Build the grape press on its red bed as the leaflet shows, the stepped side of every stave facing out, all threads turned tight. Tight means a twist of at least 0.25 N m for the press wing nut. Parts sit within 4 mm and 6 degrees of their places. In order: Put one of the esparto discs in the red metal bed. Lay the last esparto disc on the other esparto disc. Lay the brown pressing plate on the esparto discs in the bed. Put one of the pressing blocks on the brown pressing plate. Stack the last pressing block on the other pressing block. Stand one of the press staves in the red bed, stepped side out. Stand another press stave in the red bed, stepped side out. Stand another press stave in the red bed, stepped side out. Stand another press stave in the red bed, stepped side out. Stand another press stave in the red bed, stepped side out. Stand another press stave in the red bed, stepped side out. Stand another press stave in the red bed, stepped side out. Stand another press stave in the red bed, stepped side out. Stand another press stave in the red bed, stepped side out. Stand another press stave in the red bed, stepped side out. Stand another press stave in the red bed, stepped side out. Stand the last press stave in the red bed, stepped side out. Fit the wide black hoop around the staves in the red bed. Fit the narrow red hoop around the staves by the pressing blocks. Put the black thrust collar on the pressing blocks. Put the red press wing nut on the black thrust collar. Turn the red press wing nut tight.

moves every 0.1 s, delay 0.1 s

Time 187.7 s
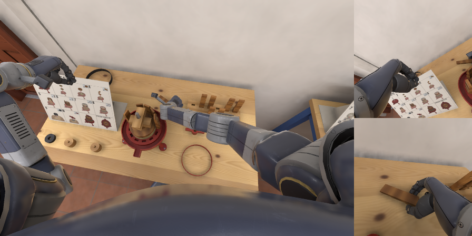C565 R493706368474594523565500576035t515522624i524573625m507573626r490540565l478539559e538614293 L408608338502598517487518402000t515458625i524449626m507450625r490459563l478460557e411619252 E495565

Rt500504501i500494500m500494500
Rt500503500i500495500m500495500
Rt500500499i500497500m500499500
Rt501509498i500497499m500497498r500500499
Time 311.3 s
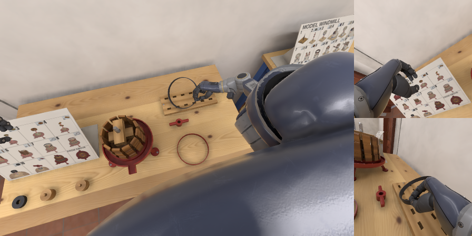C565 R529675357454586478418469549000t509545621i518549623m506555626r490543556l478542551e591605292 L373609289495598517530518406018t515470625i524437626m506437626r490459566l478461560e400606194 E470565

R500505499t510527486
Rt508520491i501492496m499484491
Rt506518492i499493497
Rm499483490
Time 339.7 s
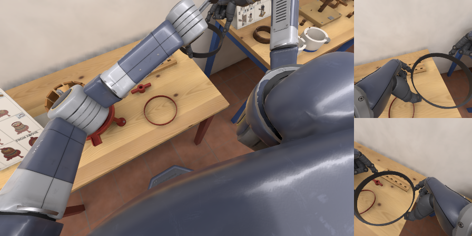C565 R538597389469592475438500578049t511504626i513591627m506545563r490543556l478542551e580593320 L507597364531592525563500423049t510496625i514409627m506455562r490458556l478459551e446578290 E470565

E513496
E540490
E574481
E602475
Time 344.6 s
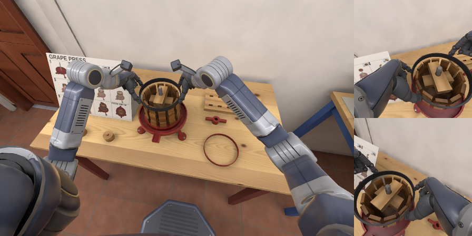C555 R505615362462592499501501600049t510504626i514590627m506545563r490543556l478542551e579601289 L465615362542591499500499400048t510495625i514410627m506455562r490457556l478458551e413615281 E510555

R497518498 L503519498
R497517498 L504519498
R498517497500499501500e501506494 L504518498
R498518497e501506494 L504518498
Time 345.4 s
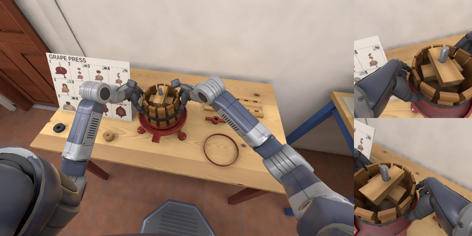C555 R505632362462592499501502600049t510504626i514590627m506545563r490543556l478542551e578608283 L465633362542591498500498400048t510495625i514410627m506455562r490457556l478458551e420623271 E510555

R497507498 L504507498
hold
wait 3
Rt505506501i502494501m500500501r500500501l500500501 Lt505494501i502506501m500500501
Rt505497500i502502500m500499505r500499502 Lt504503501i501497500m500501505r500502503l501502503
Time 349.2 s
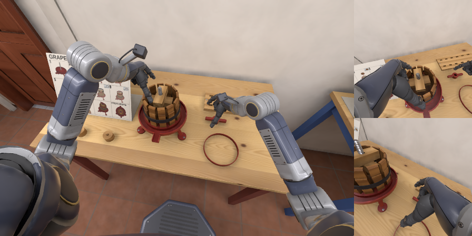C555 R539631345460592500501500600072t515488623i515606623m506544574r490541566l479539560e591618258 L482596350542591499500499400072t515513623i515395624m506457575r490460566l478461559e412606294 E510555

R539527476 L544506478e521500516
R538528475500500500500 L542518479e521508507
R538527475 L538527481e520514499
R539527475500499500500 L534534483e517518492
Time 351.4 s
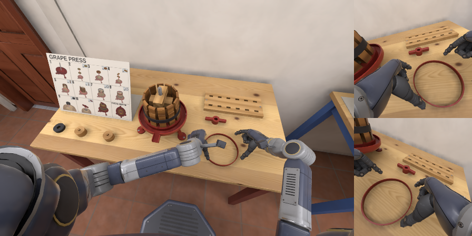C555 R573661324460591501501500600072t515488623i515606623m506544574r490541566l479539560e569630227 L534661325540591499500500400072t515513623i515395624m506457575r490460566l478461559e437626280 E510555

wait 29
R499510498 L499510499
R499519498 L499520498
R496519499 L501520498
R495515499e493502499 L503515499
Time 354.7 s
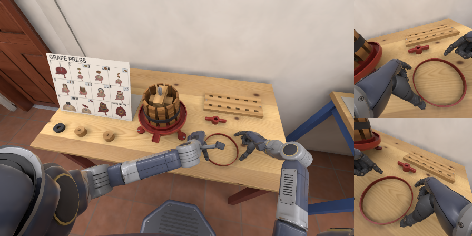C555 R573665324459591501501500600072t515488623i515606623m506544574r490541566l479539560e567631227 L534665324540591499500500400072t515513623i515395624m506457575r490460566l478461559e437627278 E510555

R496509499 L502508499
hold
hold
Rt500510502i500490502 Lt500494501i500504501
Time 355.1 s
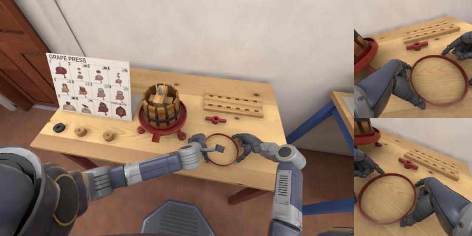C555 R571669324460591501501500600072t515488623i515606623m506544574r490541566l479539560e564631227 L535669324540591499500499400072t515513623i515395624m506457575r490460566l478461559e438627277 E510555

Rt500511502i500488502 Lt500487501i500512501
Rt500509501 Lt500493502i500504501m500500499
Rt501505501i500495501 Lt500491503i500506502m500500497r500500498l501499498
Rt501510502i501491502m500500498r500500498l500500498 Lt501495503i500504502r500500497
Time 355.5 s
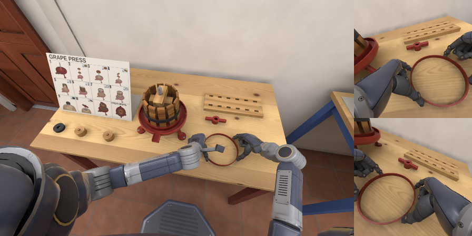C555 R572669324460592501501500600060t515495624i515597625m506544574r490541566l479539560e564631227 L535669324540591500500500400061t514506624i515402625m506457574r490460566l478461559e438627277 E510555

Rt501515502i501485502m500500497r500500497 Lt502494501i500508502m500500497r500500497l501500497
Rt501516502i501485502m500500497r500500497l501500497 Lm500500497r500500497l500500498
Rt501515501i501486501m500500497r500500497 Lt504494501i501505501m500500497l500500498
Rt502515501m500500497r500500497l501501498 Lt504492502m500500497r500499498l500499498
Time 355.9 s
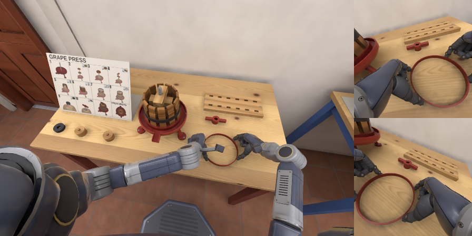C555 R572669324460592501501500600054t514499625i514591626m506544571r490540563l479539557e565631227 L535669325540592500500500400059t512505625i514405627m506457570r490460562l479461556e438627277 E510555

Rm500500497r500500497l500500498 Li501503501r500499498
R497501499m500500497r500500497l500500498 Lt505492502m500499498
Rm500500497l500500498
R497499500m500500497r500501497l500501498 L501499499
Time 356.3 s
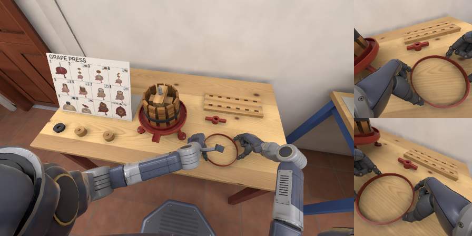C555 R572669324460592501501500600051t514500625i514590626m506544568r490540560l479539554e565631227 L535669325540592500500500400059t512505625i514405627m506456567r490459560l479460554e438627277 E510555

R497492500 L501491499e500498505
R497482499i502489500m500501498l500501498 L502481499e500497508
R496471499t503508500m500501498r499501499 L502471498e501496510
R496462499t503505500i502493500l500501499 L501462498t506491502i501506501r500499499l500499499e503495513
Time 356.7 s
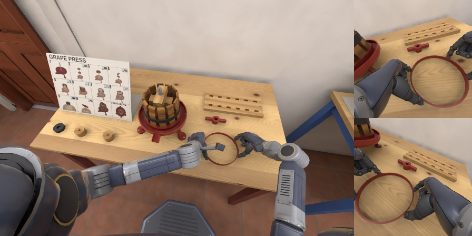C555 R572665324460592501501500600044t512506625i514587626m506544564r490541557l479541552e566631227 L535665324540592500500500400059t512504625i514404627m506456566r490459560l479460554e437626279 E510555

R496455499t503503500i501498500r500501499 L501454498t507489502i501508502m500500499r500499498e505493518
R496450499t503500500i501500500r500501500 L502449498t507488502i501509502m500500498l500499498e508491523
R496447499t503499500i501501500m500500502r500501501l500500501 L502447499t507487502i501510502r500499498e511488528
R496447499t503497500i501502500m500499503r500500503l501499502 L502447499i501512502m500500498e513486530
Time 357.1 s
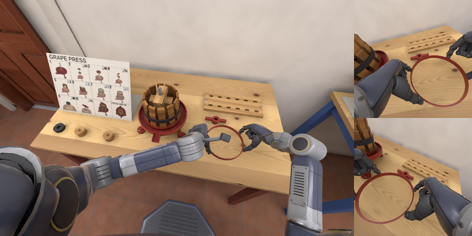C555 R572647324460592501501500600044t512507625i514587626m506545563r490542556l478542551e577628228 L535646324540592500500500400057t512502625i514404626m506456565r490458558l478459553e440624286 E510555

R495447499t503497500m500499504r500499503l501499503 L501447499i501510501m500499498r500499498l500500499e515483531
R493446500t503497500i501502500m500499504r500499503l501499503 L499446499e516480531
R488447502t503499500i502497500m500500504r500499503l500499503 L494447502t505489501e513479529
R482450506i502497500m500500503r500499503 L488450506e508479526
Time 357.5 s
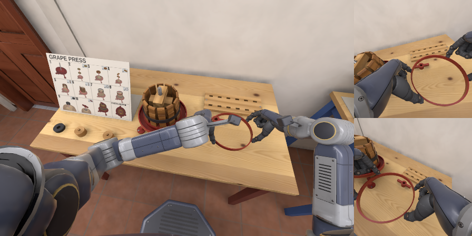C555 R572624324460592501502500600049t512503625i513592625m506544567r490542560l479540554e593621234 L534624325540592500500500400055t514501626i513407627m506455563r490457556l478458551e445617299 E510555

R472456511t503501500m500500502l500499502 L478456511t503490500i502508501e498482520
R463463515t504501500m500500502r500500502 L469463515t502491500e488487513
R456474519l501500501 L462473519i502507500e478493504
R452483521l501500501 L458483522t503491500e471499496
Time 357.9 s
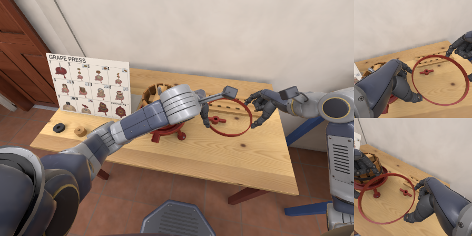C555 R562605329460592501502500600052t512501624i513593625m506543571r490541563l478539557e605610249 L525605330540592500500500400048t512496625i513411627m506455563r490457556l478458551e444609307 E510555

R450491522m500500501r500500501 L455491523i503508500e468504488
R449496523l500500501 L455496523t504490500i503508500e468507483
R449498523 L455499523t504490500i502509500e471507481
R449499522 L455499523t504491500i502508500e474506482
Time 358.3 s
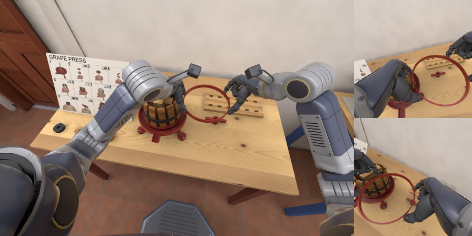C555 R543600340460592501501500600053t512500624i513592625m506544572r490541564l479539558e604603267 L506600340540592500500499400045t511494625i513412626m506455563r490457556l478458551e432610302 E510555

R449499523 L455499523t504495500i502505500e477504483
R449499523m500500501 L456499523t504498500i502502500e480503484
R450500523 L456500523t504500500i502500500m500501501r500500501e482501486
R451501522i502497501 L457501523t504501500i502499500m500501502r500501502l501501501e485501488
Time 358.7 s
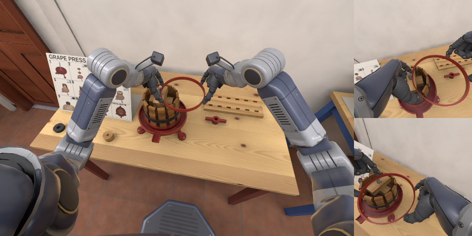C555 R523600351460592500501500600053t512500624i513592625m506543572r490541564l479539558e595597283 L485600351540592499500499400045t511493625i513412626m506455563r490457556l478458551e421611295 E510555

R457509519 L463509520t504502500i502499500m500501504r500501503l501501502e490504486
R465517514 L471518515i501498500m500501504r500501503l501501503e495509483
R478524508 L483524508t504501500m500500504r500501503l500501503e501513481
R490526502 L495525502t504501500i501499500m500500503r500501503l500501503e506514482
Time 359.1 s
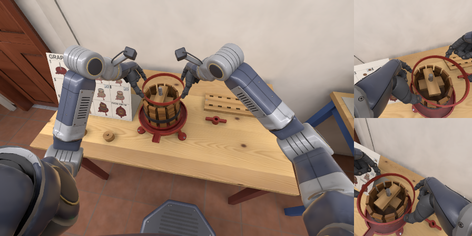C555 R506604360460592500501500600053t512500624i513592625m506544573r490541564l479539558e584593292 L469604360540591499500499400049t511496624i514409626m506456567r490458559l479460553e417613288 E510555

R496516499 L501517499i501499500m500500503r500501503e505509489
R499505498 L503506499l501500502
R498500498 Lt505500501m500500502r500500502
hold
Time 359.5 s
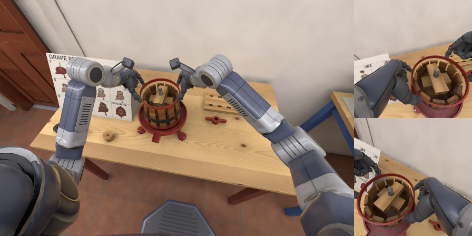C555 R503612361460592500501500600053t512500624i514592625m506544573r490541564l479539558e582597291 L466611362540592500500500400051t510498624i514408625m506456571r491460563l479461557e418617283 E510555

Ll500500501
Lm500500501
hold
hold
R499505499499500500500 L504505499t505498500i501501500
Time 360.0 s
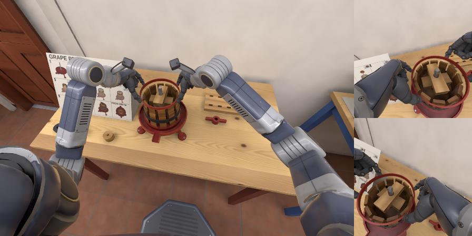C555 R503612361460592501501500600053t512500624i514592625m506544573r490541564l479539558e582597291 L466612362540592500500500400052t510499624i514407625m506456572r491459564l479461558e418617283 E510555

R500511500 L504512500499500499500m500500499
R499517500499500501500 L504517500
R499519499 L503519499t505499501
R499517498 L503518498
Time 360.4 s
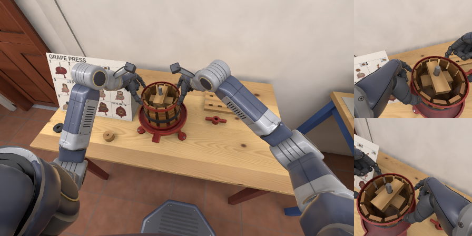C555 R504618362460592499501502600053t511500624i514592625m506544573r490541564l479539558e582599290 L467617362541591499500499400052t510499624i514407625m506456572r491459564l479461558e419619281 E510555

R499514497 L503515497i501500501m500500501
R498508498 L503508498i501500500
hold
Lt505495501i501505501
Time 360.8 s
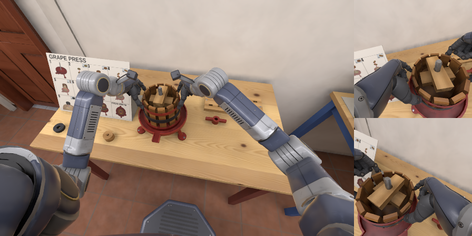C555 R503623362460592499501501600053t511500624i514592625m506544573r490541564l479539558e581602287 L467622362541591499500499400052t510499624i514407625m506456572r491459564l479461558e422622277 E510555

Li501505501m500500497r499500498l500500498
Lt505496501i501503501
Lt505495500i501504500m500500497r500500498
Lt505493500i501506500m500500498r500499498l500499498
Lt505492501m500500497r500499497l501499498
Lt505494501i501505501
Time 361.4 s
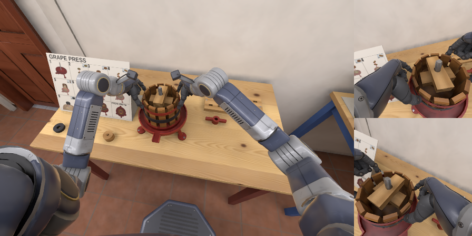C555 R504623362460592499501501600053t511500624i514592625m506544573r490541564l479539558e581602287 L467622362541591499500499400050t510498624i515409625m506456568r490459560l479460555e422622277 E510555

Rt503499501i501501501r500500501 Lt505499502i501500501m500500501r500501500l501501500
Rt503492500i501508500m500500501l500500501 Lt505508501i501492500m500500505r500500502l500500502
Rt504489499i502512498r500499501 Lt505513499i501487498m500500506r500500502l500500503
Rt504490499i502511498 Lt504513497i500488497m500500505r500500502l500500503
Rt503493498r500500501 Lt503509497i500493498r500500502
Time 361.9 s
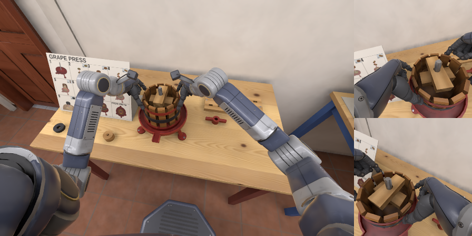C555 R503623362460591499501501600065t513492624i515600625m506543574r490541565l479539559e581602288 L467622362541591499500499400063t513506625i515401625m506456571r490459561l479460556e422622277 E510555

Rt501498500i500502500 Lt501504499r500500502l500500502
Rt500501500 Lt500501500i500500501r500500502
Lt500498501r500500502l500501501
hold
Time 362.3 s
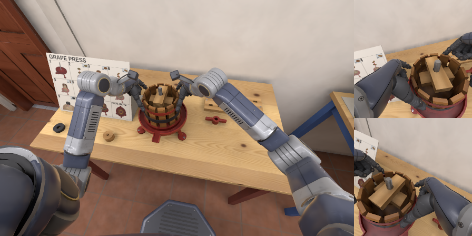C555 R503623362460591499501501600073t516487622i516605624m506543574r490540566l479539559e581602288 L467622362541591499500499400074t515514622i515393623m506456574r490459564l478460559e422622277 E510555

Lr500501501
hold
R503498499 L499498499
R512489499 L490490499
R520480500e513491501 L480481499
